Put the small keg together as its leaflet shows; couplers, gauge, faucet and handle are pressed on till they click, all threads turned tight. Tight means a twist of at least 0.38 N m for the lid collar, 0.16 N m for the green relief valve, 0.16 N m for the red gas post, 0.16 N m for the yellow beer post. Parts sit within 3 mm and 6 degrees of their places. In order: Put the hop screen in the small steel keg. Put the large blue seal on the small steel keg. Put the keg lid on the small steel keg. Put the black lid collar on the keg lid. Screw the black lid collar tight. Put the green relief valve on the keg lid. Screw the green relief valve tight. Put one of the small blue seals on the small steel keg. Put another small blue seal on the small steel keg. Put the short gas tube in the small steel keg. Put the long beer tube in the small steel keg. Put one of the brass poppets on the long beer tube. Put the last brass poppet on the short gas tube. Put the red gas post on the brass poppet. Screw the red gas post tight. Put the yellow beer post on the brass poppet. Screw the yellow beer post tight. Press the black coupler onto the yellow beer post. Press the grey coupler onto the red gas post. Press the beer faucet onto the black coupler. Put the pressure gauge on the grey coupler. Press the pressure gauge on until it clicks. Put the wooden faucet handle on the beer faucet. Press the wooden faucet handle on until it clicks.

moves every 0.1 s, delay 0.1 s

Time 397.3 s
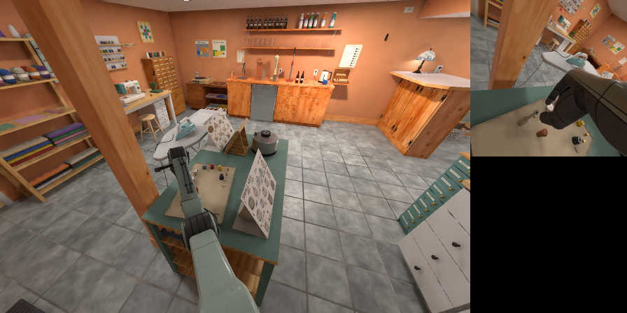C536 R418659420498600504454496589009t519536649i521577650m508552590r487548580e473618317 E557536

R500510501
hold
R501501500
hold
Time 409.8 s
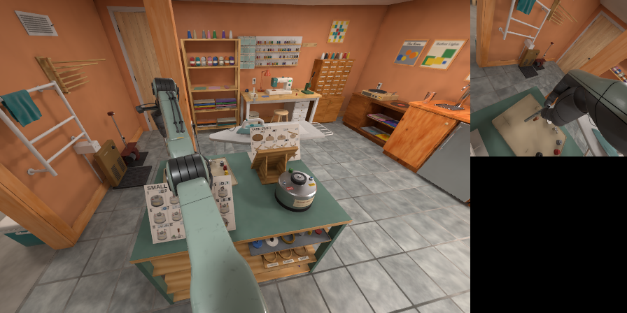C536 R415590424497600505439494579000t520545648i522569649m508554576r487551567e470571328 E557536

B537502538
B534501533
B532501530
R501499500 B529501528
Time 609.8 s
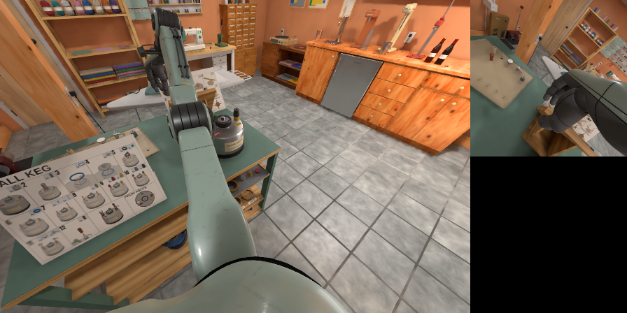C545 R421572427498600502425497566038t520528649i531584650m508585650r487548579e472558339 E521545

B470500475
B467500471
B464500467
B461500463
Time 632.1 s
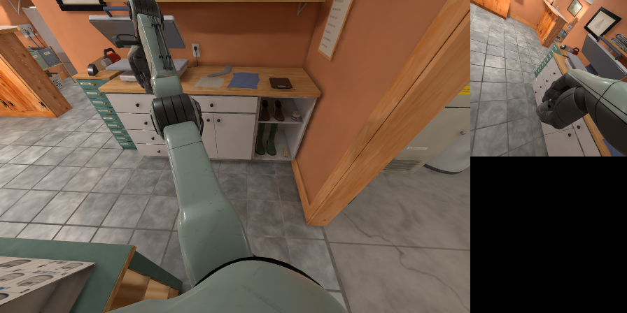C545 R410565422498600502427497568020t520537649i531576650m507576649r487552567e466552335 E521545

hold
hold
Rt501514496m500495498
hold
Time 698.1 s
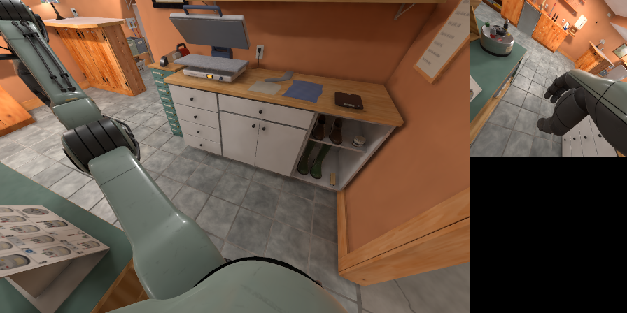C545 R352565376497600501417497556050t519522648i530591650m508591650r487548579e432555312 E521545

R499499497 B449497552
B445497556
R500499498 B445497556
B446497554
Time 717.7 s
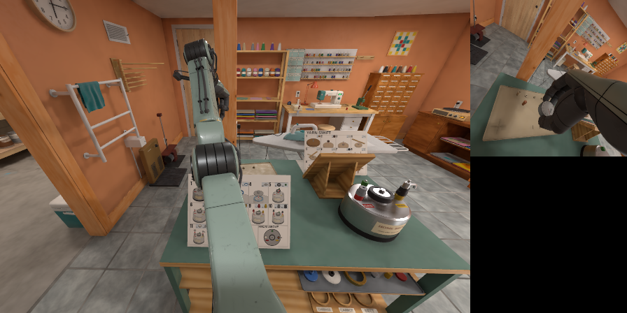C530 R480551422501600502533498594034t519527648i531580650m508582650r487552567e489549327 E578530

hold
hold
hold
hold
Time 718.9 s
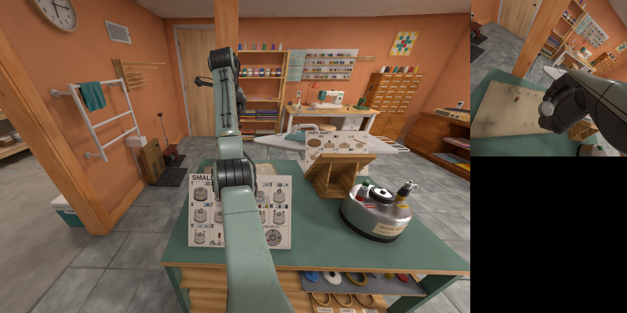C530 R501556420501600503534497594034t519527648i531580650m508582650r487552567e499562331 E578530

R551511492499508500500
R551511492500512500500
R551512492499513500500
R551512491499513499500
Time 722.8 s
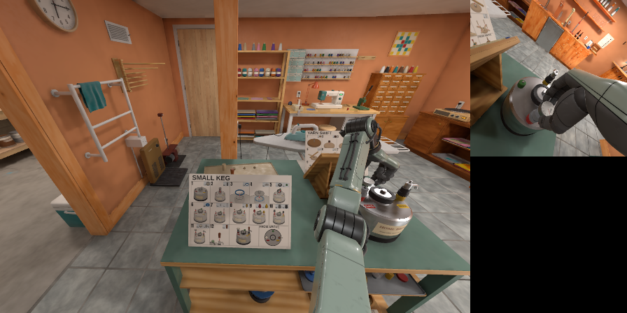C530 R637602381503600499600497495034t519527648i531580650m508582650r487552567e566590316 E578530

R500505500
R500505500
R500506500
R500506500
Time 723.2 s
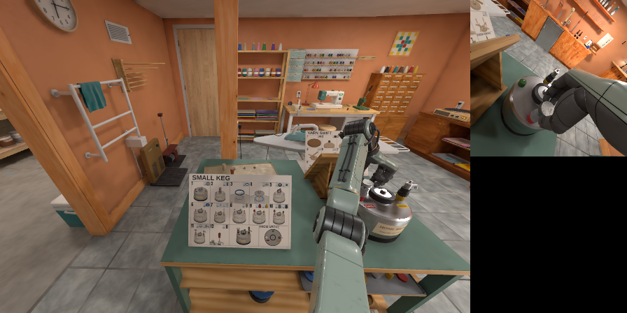C530 R637605381503600499600496495034t519527648i531580650m508582650r487552567e566591316 E578530

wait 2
R500501500
hold
Rt502510498i499495499m500494498
Rt501503500i500498500m500498500
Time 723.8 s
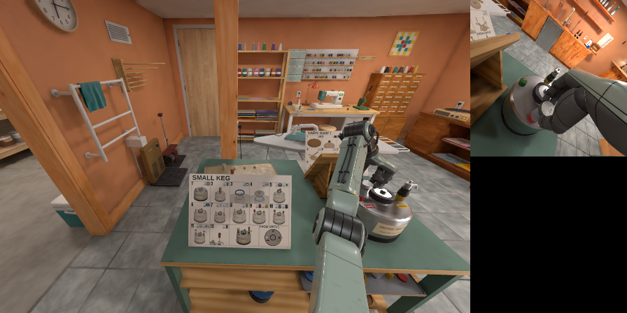C530 R637606381504600499600496495034t519527648i531580650m508582650r487552567e566592316 E578530

Rt500499500i500501500m500501500
hold
Ri500501500m500501500
Rt500499500i500501500m500501500
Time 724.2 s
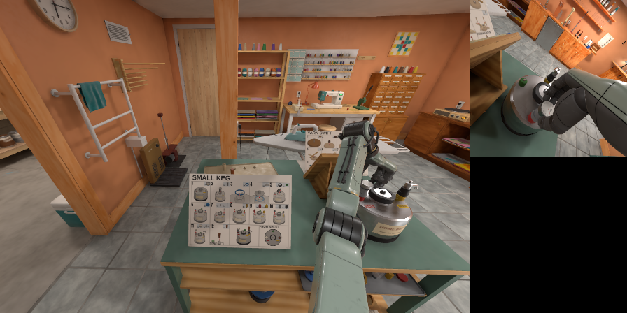C530 R637606381503600499600496495038t519525649i531581650m508583650r487552567e566592316 E578530

Rt500497500i500503500m500503500
Rt500494500i500508500m500507500r500498503
Rt500496500r500497507
Rt500499500r500497508
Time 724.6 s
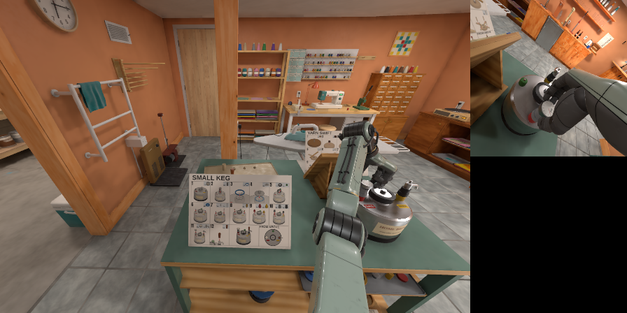C530 R637606381503600499600496495044t519523649i531585650m508587650r487552568e565592316 E578530

R500499500t500501500r500499507
R500494500r500500505
R500489500r500500503
R500487499r500500502
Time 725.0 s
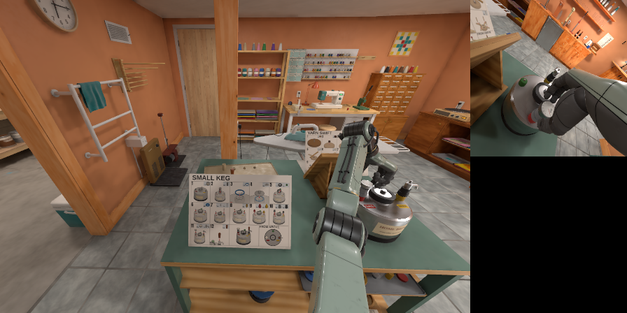C530 R637605381503600499600496495049t519521649i531589650m508590650r487549578e565592316 E578530

R499489499
R500493500
hold
hold
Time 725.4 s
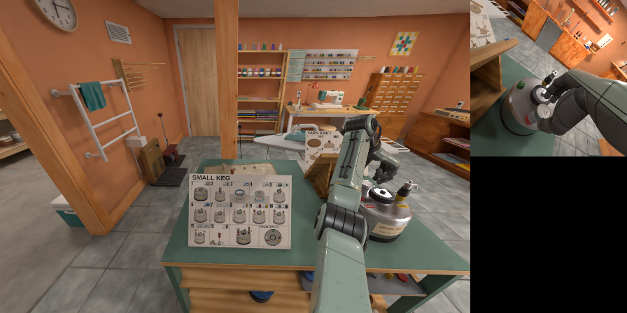C530 R637601381504600499600496495049t519522649i531590650m508590650r487549579e566588316 E578530

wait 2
Rt500502500i500498500m500498500
Rt500505500i500495500m500495500
Rt500508500i500491500m500491500
Rt500510500i500490500m500490500
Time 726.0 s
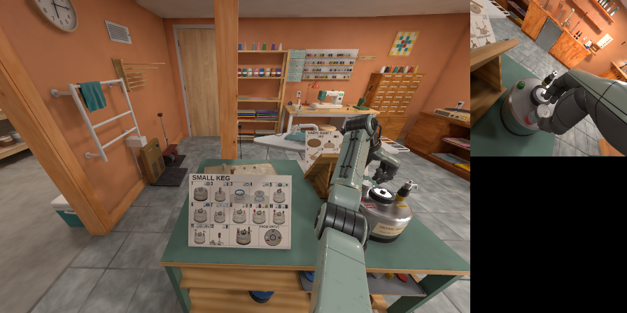C530 R637601381504600499600496495043t519525649i531586650m508587650r487549579e566588316 E578530

Rt500511500i500495500m500490500
Rt500505500i500495500m500495500
Rt500503500i500496500m500496500
Rt500500499i500499500m500499500
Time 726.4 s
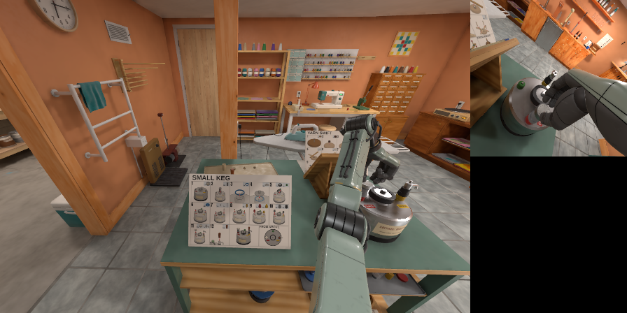C530 R637601381503600499600496495023t519535649i531577650m508576650r487549579e566588316 E578530

Rt500505499i499498499m500496499r500500499
Rt500502500i500499500m500499500r500499500
Rt500501500i500498500m500499500
Rt500503499i500496499m500498499r500500498
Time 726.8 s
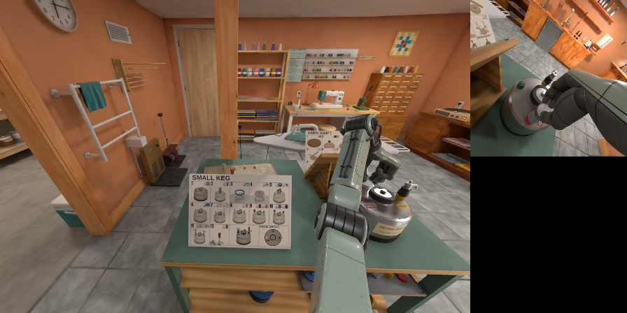C530 R637601381503600499600496495017t520538648i531575650m508574650r487548579e566588316 E578530

R500500499500500501500t500499500i499500500m500501500r500500501
R499502499t500499501i500501500r500500501
R499505499501500502500
R499508499501500502500
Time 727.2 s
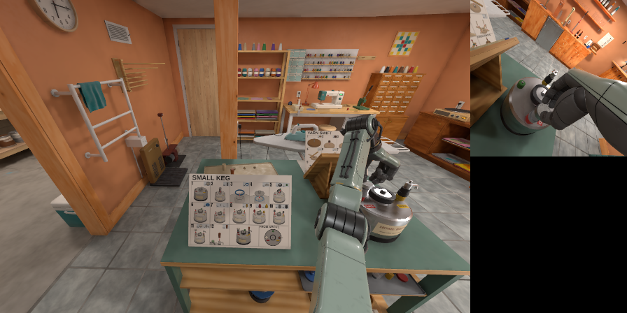C530 R637601381502600499600498495018t520537648i530574650m508574650r487548580e566588316 E578530

R500508499501500502500
R500511500
R500515500i500500501
R500519500
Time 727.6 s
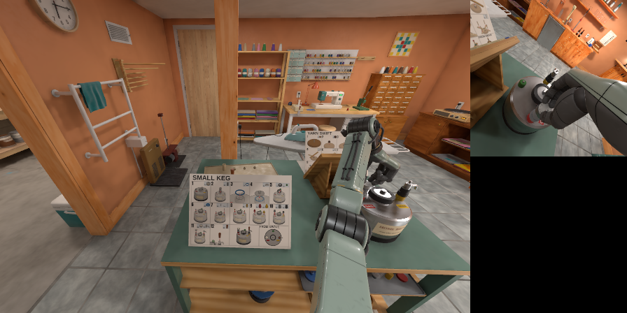C529 R637602381501600501600499495018t520537649i531574649m508574649r487548580e567590316 E578530

R500522501i500501501
R500526501m499501501
R500529501
R500533501
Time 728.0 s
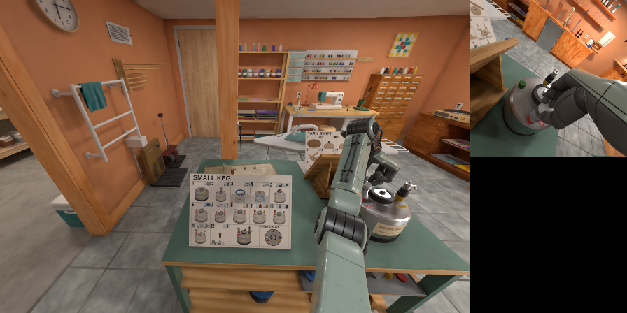C529 R638603382503600503600497495018t519537649i530574650m508574649r487548580e567591316 E578530

R500535501m500502502
R500536501i501502501
R500534501
R500525501
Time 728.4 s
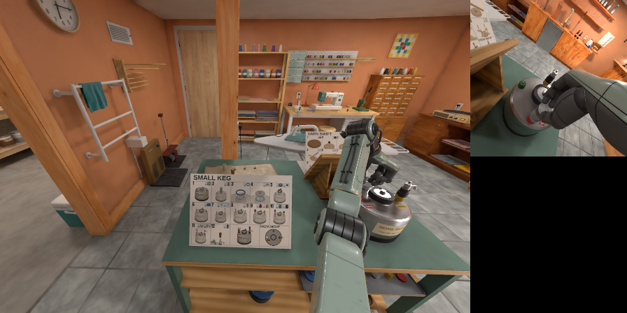C529 R638603382504600503600496495018t520538648i531574650m508574649r487548580e568592317 E578530

R501515501
R501505501m500502502
R500497500m500502502
R500491500m500502502
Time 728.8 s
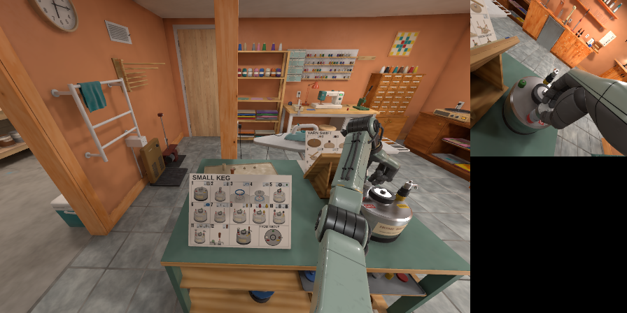C530 R637602381501600500600499495018t520537649i531574650m508575650r487548580e567590316 E578530

R500488500m500501501
R500492499i500499500m500499499
hold
hold
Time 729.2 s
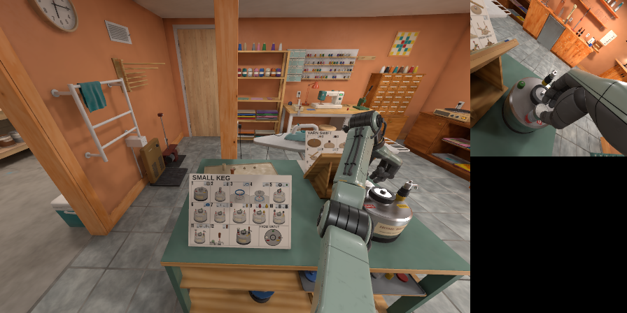C530 R637599381500600500600500495019t520537649i531575651m508575651r487548580e567586316 E578530

hold
R500487500t500499500i499501500m500501500
R499473500t500496500i500504500m500504500
R499464499t500492500i500508500m500508500
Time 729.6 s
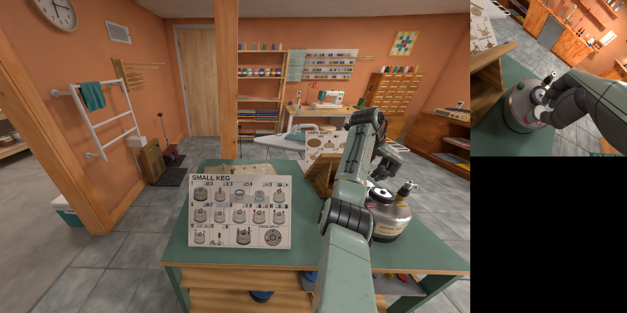C530 R637595381500600500600500494020t520537649i531575650m508576650r487548580e567584316 E578530

R500462499
R500466500t500496500
R500474500
R500480500
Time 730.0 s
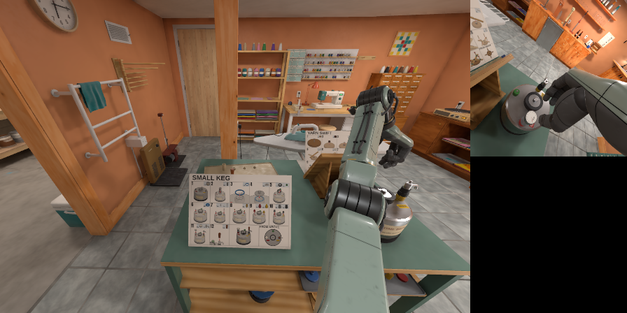C530 R637579381500600500600500494034t519530649i531583651m508583650r487548580e568569317 E578530

R500485500
R500492500
hold
hold
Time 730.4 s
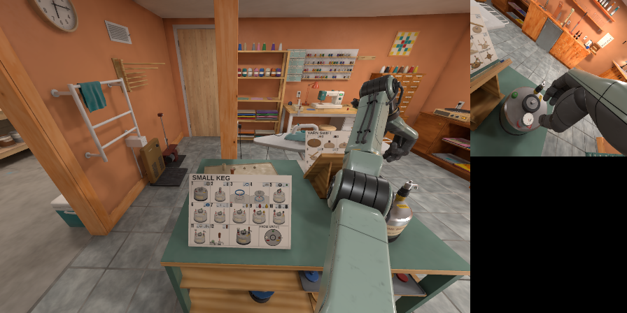C530 R637574381500600500600500494034t519530649i531583651m508583650r487548580e567562316 E578530

hold
hold
B499500499
B496500496
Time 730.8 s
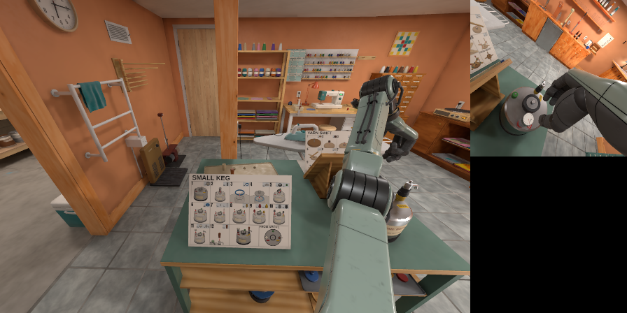C530 R637574381500600500600500495034t519530649i531583651m508583650r487548580e567562316 E578530

B491500491
B486500485
B482500480
R500499498 B478501475
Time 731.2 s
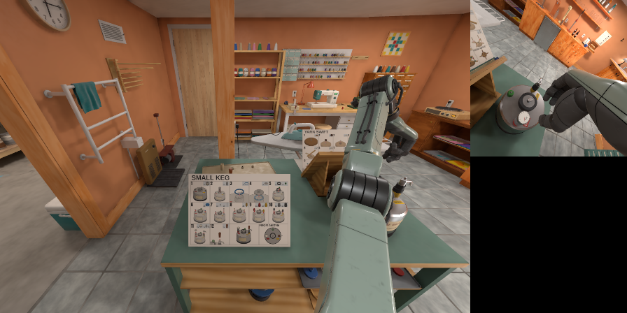C530 R637574381500600500600500495034t519530649i531583651m508583650r487548580e567562317 E578530

B473501471
B469501468
B465501465
R499499499 B461501460
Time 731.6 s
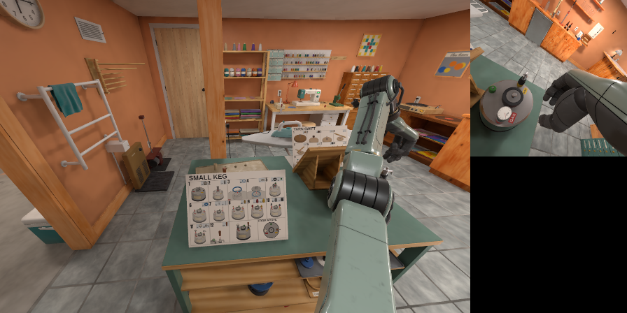C530 R637574381500600500600500495034t519530649i531583651m508583650r487548580e568562318 E578530

B457502455
B454502451
R500499499500501500500 B451502449
B448503446
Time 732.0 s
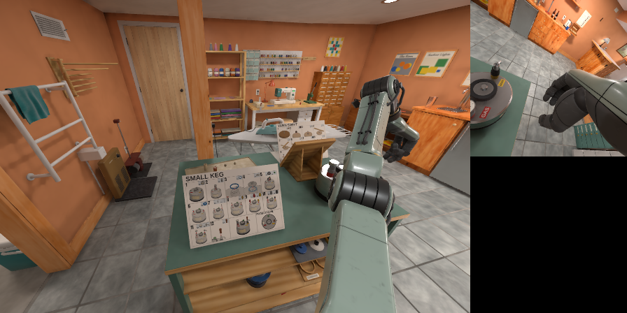C530 R637574380500600500600500494034t519530649i531583651m508583650r487548580e568563318 E578530

B446503442
B443503441
R500500500 B441503439
R500500500 B439504436
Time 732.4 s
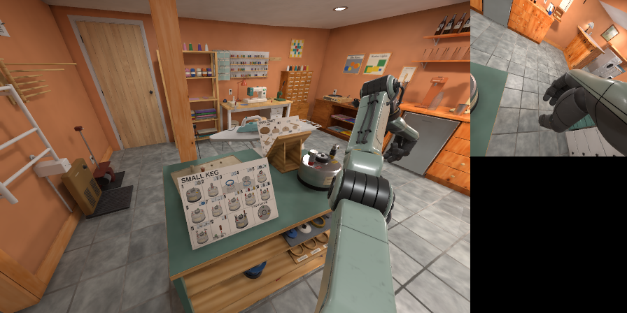C530 R637574380500600500600500494034t519530649i531583651m508583650r487548580e568562319 E578530

B438504435
B437504435
B436504434
B435504433
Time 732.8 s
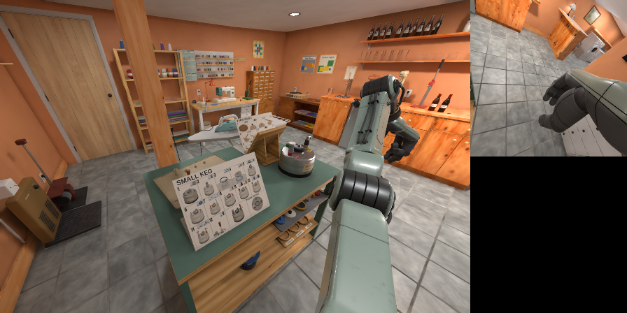C530 R637574380500600500600500494034t519530649i531583651m508583650r487548580e568562319 E578530

B435505433
B435505432
B436504434
B437504436
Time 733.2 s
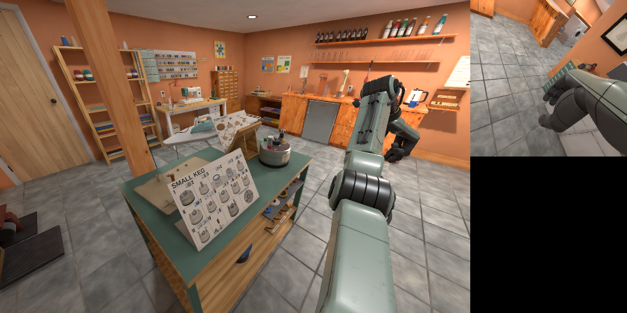C530 R637574380500600500600500494034t519530649i531583651m508583650r487548580e569562319 E578530

B438504436
B439504437
B441504439
B443504441
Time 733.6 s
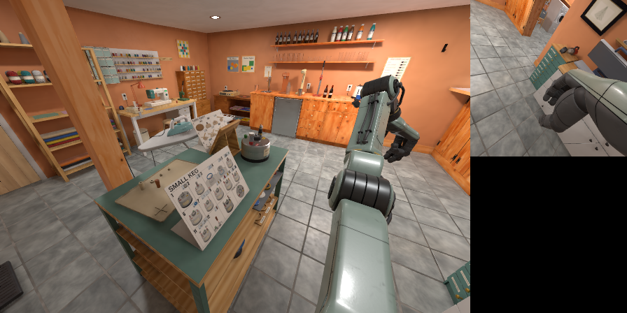C530 R637574380500600500600500494034t519530649i531583651m508583650r487548580e569562319 E578530

B446504445
B448503448
B451503451
R499500501 B454503453
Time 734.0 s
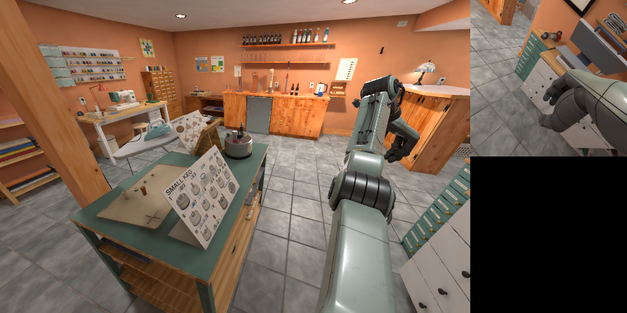C530 R637574380500600500600500494034t519530649i531583651m508583650r487548580e569562318 E578530

B458503457
B462502462
R500501501 B466502468
B469502471
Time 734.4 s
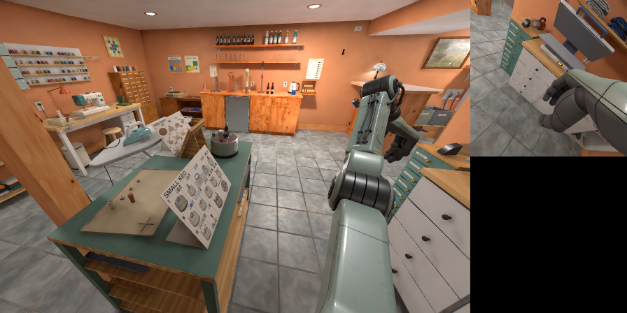C530 R637574381500600500600500494034t519530649i531583651m508583650r487548580e568562318 E578530

B473501476
B478501482
R500500501 B482501485
R500501501 B486501488
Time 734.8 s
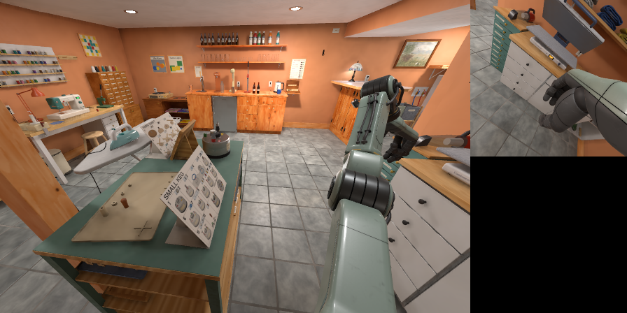C530 R637574381500600500600500494034t519530649i531583651m508583650r487548580e568562317 E578530

B491501493
hold
hold
hold
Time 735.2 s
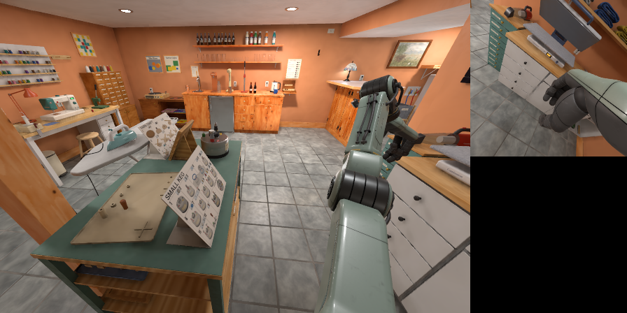C530 R637574381500600500600500494034t519530649i531583651m508583650r487548580e568562316 E578530

R501500500
hold
hold
hold
